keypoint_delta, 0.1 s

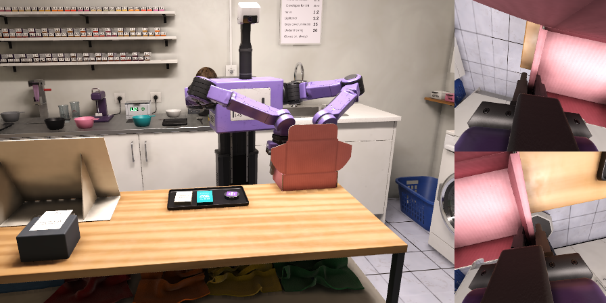R 191 484 1350, -11 99 -2, -99 -11 -13, 23. L 401 488 1356, 12 99 1, -98 12 -12, 16. Base. Camera 1384, 0 28 96, 100 1 0

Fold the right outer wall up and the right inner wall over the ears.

R497504499486500499506501502 L501502499509500502500500501 B500500500
